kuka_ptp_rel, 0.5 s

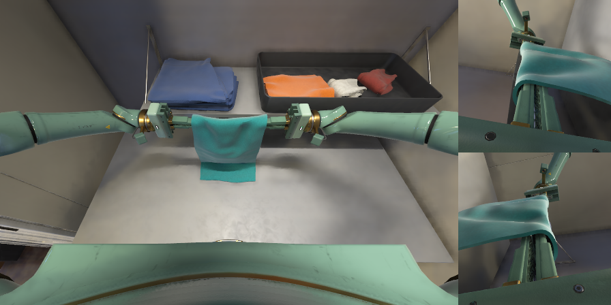R joints 79 47 -111 84 -3 63 123, 467 -109 296, 1 100 -7, -5 7 100, 5. L joints 78 47 -110 83 -5 65 124, 468 110 295, -1 -100 -6, 4 6 -100, 4. Torso joints 447. Base. Head 0 56. Camera 105 0 672, 56 0 -83, 0 -100 0

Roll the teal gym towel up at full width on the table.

R: PTP_REL {A1 -5.52, A2 -3.34, A3 -1.72, A4 -5.86, A5 1.54, A6 3.28, A7 2.35}
R: GRIP(6.9)
L: PTP_REL {A1 -5.25, A2 -3.17, A3 -1.93, A4 -5.53, A5 1.61, A6 2.96, A7 2.73}
L: GRIP(0.0)
